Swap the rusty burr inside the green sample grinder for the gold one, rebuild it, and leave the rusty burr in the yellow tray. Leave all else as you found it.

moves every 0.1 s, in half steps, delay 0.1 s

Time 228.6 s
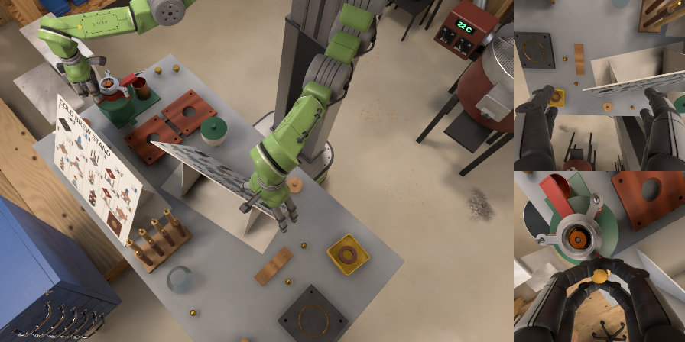C565 R368752446500600500502500400000t519497645i518506646m482505646r482496645e439690477 L512719334500600500430500572126t518574647i518426647m482426647r482574647e547677400

R502500502498620500500
R502500502500620500500
R502500500500620500500
R502500500500620500500
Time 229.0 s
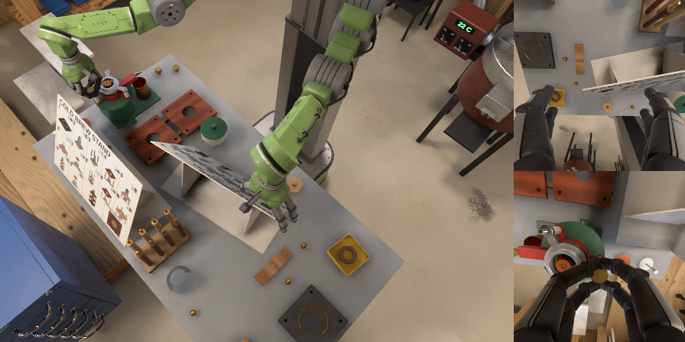C565 R368752446500600500424500435000t519497645i518506646m482505646r482496645e439691477 L512719334500600500430500572126t518574647i518426647m482426647r482574647e547677400

R502500502500618500500
R502500502500590500500t499532476i500455461m500455461r500543463
R502500502500538500500t499516489i500472482m500473482r500526483
R502500500500476500500t499496499i500498497m500499497r500500498
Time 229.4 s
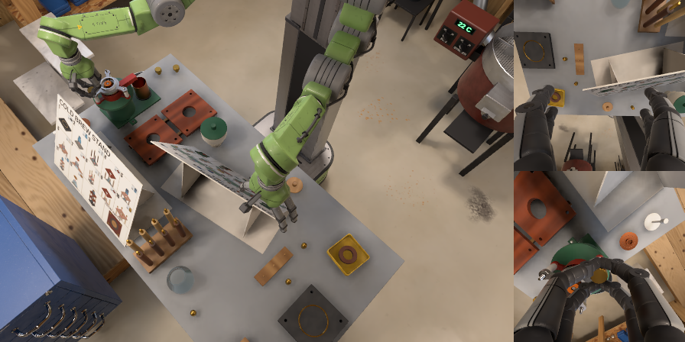C565 R368753446500600500400500491000t519497645i518506646m482505646r482496645e439691477 L512719334500600500430500572126t518574647i518426647m482426647r482574647e547677400

R502500500500422502500t500488501i500509501m500510501r500489502
R504500502500392502500
R504498502500382500500
R502496500500382500500
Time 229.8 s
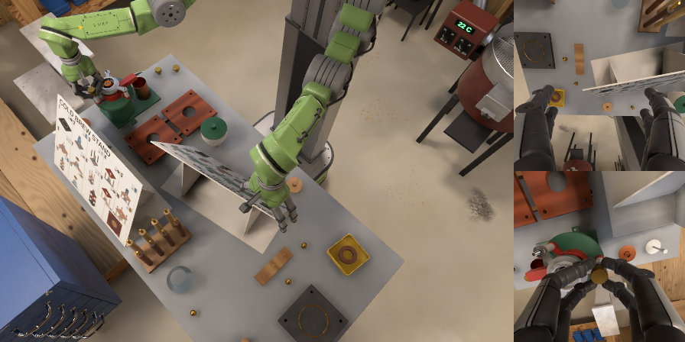C565 R368753446500600500429500429011t519486646i518513646m482513646r482486647e439691477 L512719334500600500430500572126t518574647i518426647m482426647r482574647e547677400

R502498500500382500500
R502498500500382500500
R502498502500380500500
R502496502500380500500
